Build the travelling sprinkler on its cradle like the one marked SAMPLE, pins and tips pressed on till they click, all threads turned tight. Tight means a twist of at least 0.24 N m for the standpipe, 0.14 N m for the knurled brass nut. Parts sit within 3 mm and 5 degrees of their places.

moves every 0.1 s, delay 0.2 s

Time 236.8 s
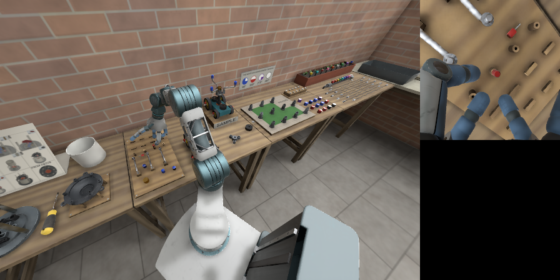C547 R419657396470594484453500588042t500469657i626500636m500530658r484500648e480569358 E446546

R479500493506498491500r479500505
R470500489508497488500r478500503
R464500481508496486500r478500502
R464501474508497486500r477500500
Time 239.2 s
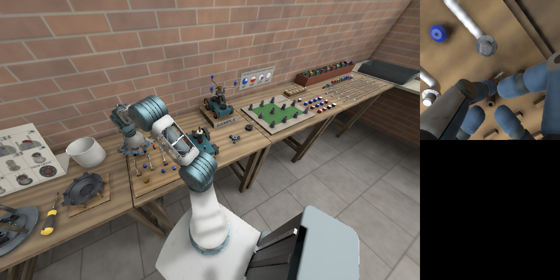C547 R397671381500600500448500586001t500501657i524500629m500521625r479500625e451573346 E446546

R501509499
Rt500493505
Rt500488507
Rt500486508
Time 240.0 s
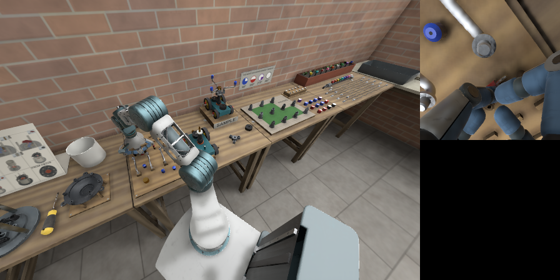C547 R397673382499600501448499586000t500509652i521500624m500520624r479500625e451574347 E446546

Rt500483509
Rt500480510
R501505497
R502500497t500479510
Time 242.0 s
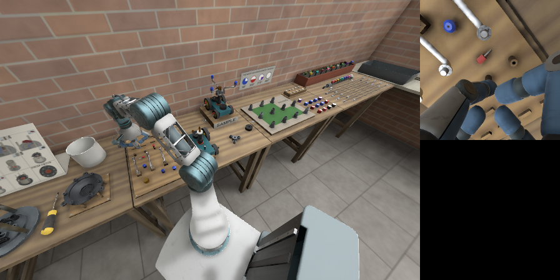C547 R397658383500600500448500586001t500500658i521500624m500520624r479500625e454571345 E446546

Rt500452510i551500532m500534532r449500532
Rt500423503i582500523m500560532r413500519
Rt500430495i580500505m500562519r417500501
Rt500453490i559500485m500544504r440500483
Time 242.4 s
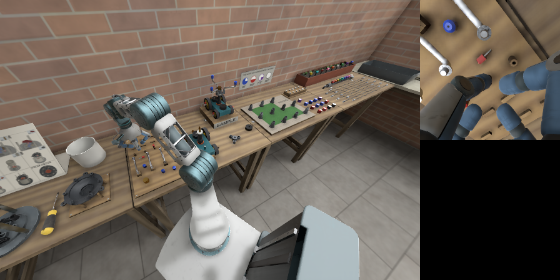C547 R397658383500600500448500586030t500481664i534500642m500530639r465500642e454571345 E446546

Rt500478492i531500484m500523497r471500484
Rm500509498
Ri507500493r495500496
Rt500508500m500500499r499500500
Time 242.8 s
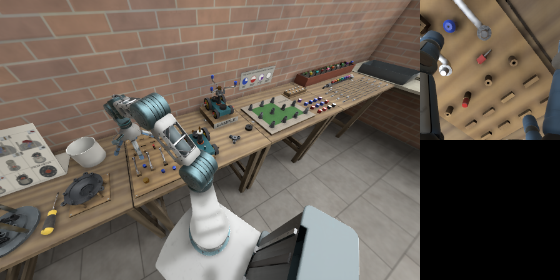C547 R397658383500600500448500586160t500410659i617500645m500590658r381500642e454571345 E446546

Rt500523504m500485504
Rt500542506m500477506
Rt500541502m500477506
Rt500538499m500476504
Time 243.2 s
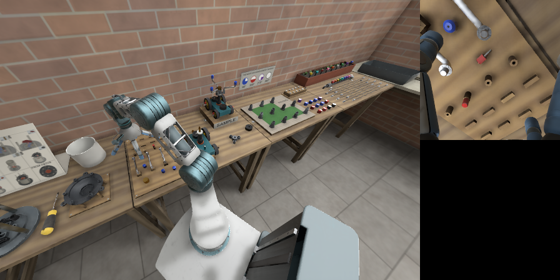C547 R397658383500600500448500586155t500416659i624500639m500590658r377500639e454571345 E446546

Rt500533495m500476502
Rt500524496m500476501
Rm500476499
Rm500477497
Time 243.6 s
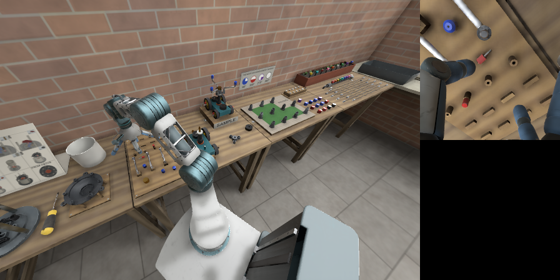C547 R397658383500600500448500586077t500466661i624500638m500562664r377500639e454571345 E446546

Rm500477496
Rm500481495
Rm500486495
hold
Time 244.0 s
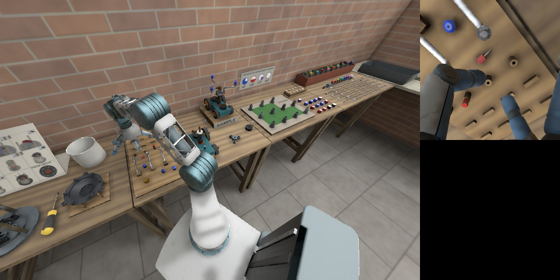C547 R397658383500600500448500586036t500479658i624500638m500534663r377500639e454571345 E446546

R501501499r499500499
R503503495500501500500
R504506491500502500500
R506512488500503500500r499500499
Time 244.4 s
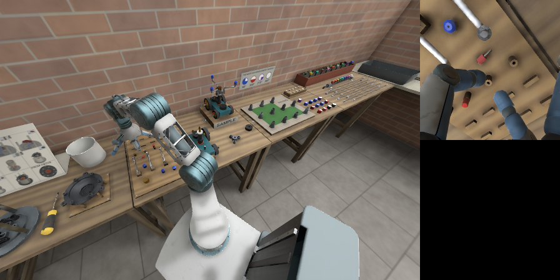C547 R397658383500600500448500586022t500479658i624500638m500521658r377500639e454571345 E446546

R506517488
R504520493
R501521497
R500520500
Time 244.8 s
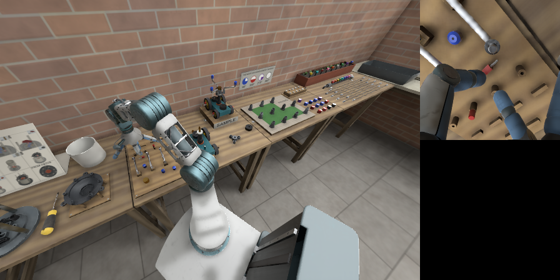C547 R399663378500600500451500587022t500479658i624500638m500520658r376500638e455569343 E446546

R500517500
R500512500
R500508500
R500506500
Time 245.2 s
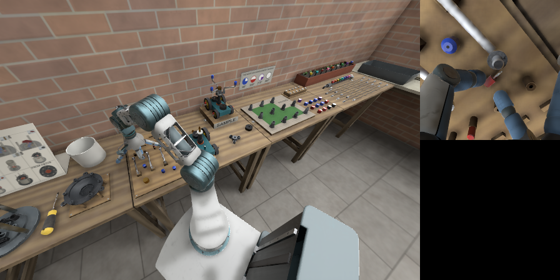C547 R400671378501600500451500587022t500479658i624500638m500520658r376500638e453572344 E446546

R500505500
hold
R500502500500501500500
Rt500501500
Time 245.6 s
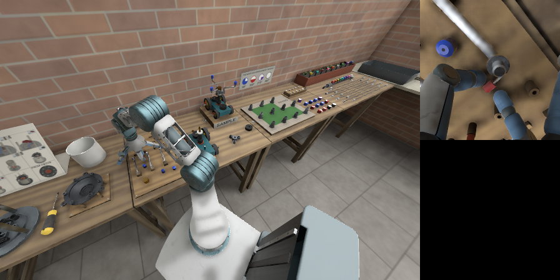C547 R399674378500600500451500587022t500480658i624500638m500520658r376500638e452573345 E446546

hold
Rt500505500m500495500
Rt500505500
Rt500505500m500495500
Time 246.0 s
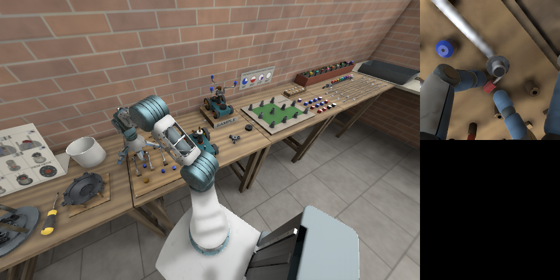C547 R399674378500600500452500588021t500480658i624500638m500520658r376500638e452573345 E446546

Rt500501500m500499500
Rt500504498i499500501m500494497r501500501
Rt500505497i495500504m500492496r505500504
R500502500t500505498i493500506r507500506
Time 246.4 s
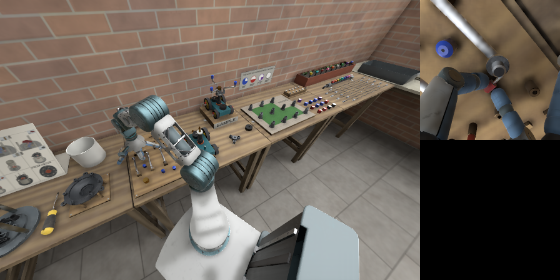C547 R399674378500600500452500588011t500485657i624500638m500515657r376500638e452573345 E446546

Ri493500506r507500506
Ri493500505r507500505
Ri493500505r507500505
Ri493500505r507500505
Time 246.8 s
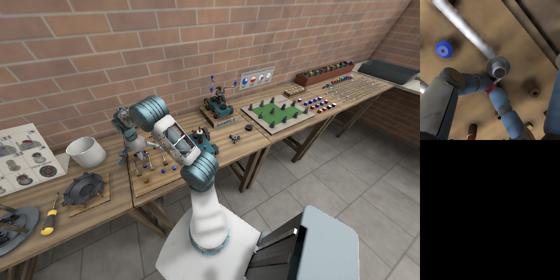C547 R399674378500600500452500588006t500487656i617500644m500513656r383500644e452573345 E446546

Ri493500505r507500505
Ri493500505r507500505
hold
Ri498500501r501500501
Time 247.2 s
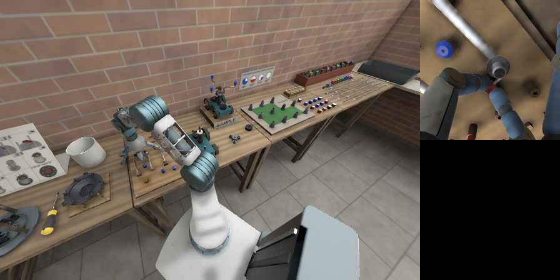C547 R399674377500600500452500588006t500487656i609500650m500513656r391500650e452573345 E446546

Ri501500499r499500499
Rr497500498
Ri499500500r497500498
Ri497500501r500500499
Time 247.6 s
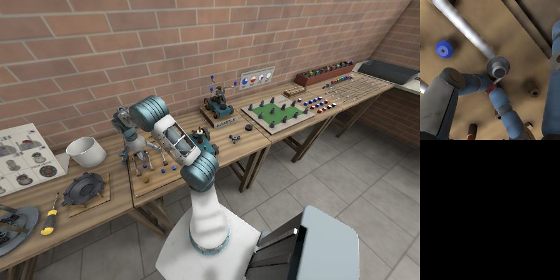C547 R399674377500600500452500588006t500487656i606500652m500513656r393500652e452573345 E446546

R500500500
R499496501i497500502r501500501
R498491501r505500503
R497487502
R494486504r501500500
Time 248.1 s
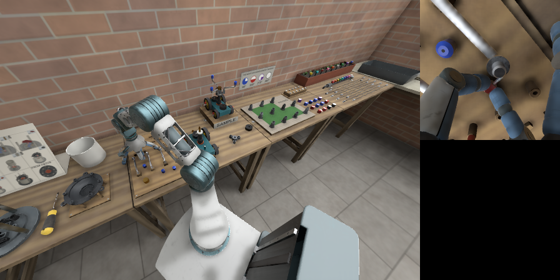C547 R400674377500600500452500588006t500487656i604500653m500512656r393500651e453572345 E446546

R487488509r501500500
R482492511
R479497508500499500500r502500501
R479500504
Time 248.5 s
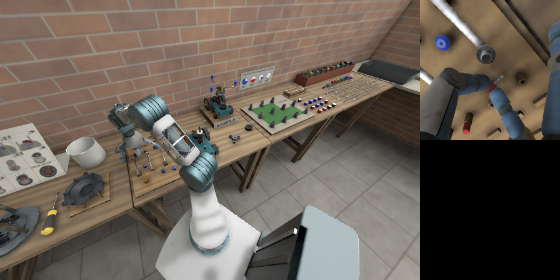C547 R396668380500600500452500588006t500487656i602500654m500512656r396500652e451572345 E446546

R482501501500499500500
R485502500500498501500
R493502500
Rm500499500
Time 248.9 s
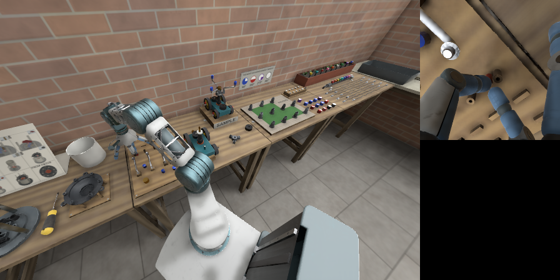C547 R388667382501600500451500587000t500490655i602500654m500509654r394500651e445577346 E446546

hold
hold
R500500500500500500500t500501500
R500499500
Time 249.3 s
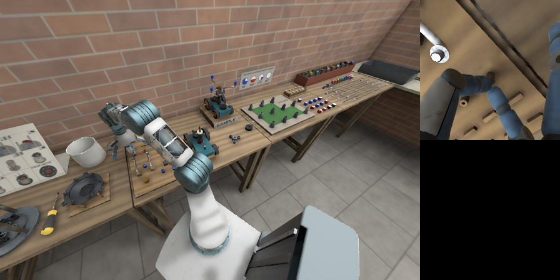C547 R386668382500600500450500587000t500490655i602500654m500508654r396500653e443578346 E446546

R500495500t500498500i505500497m500502500r496500498
R500488500t500492501i513500492m500509502r487500492
R501477501t500488502i514500490m500513503r480500486
R503469502t500490502i514500490m500512503r483500487
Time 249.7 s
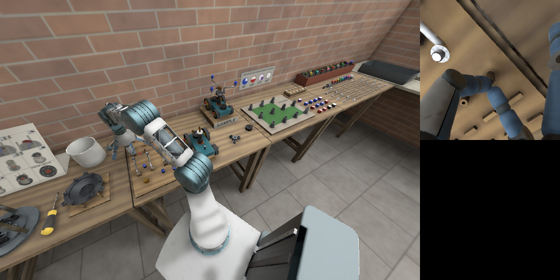C547 R386667382500600500450500587000t500490655i603500653m500508654r397500653e444577346 E446546

R515468508499500502500t500494501i510500492r490500492
R529472515497501504500i508500493r496500496
R541479522496502506500
R545487524496502507500i503500497m500501500
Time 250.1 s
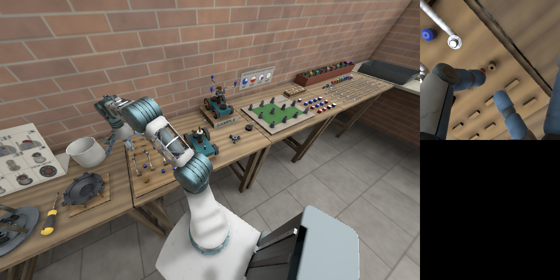C547 R389655383499600500450500587023t500478657i619500642m500521657r378500640e448573345 E446546

R542499522495501508500
R536509519495501508500
R525513514496501506500
R513512507
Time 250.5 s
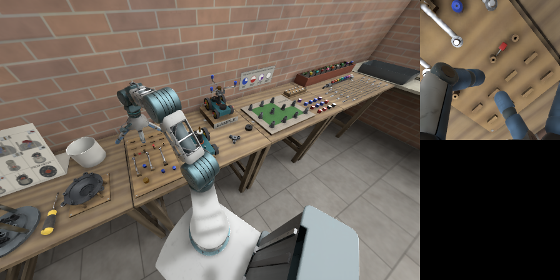C547 R404649391491599496452499588026t500478657i623500638m500522657r376500639e465567350 E446546

R504508502
hold
hold
hold
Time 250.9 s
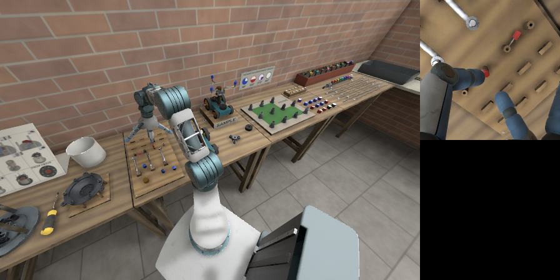C547 R413654396484598491453500588026t500478657i624500638m500522657r376500639e471568354 E446546

R500506500
R500514500
R500524500500501501500
R500529499
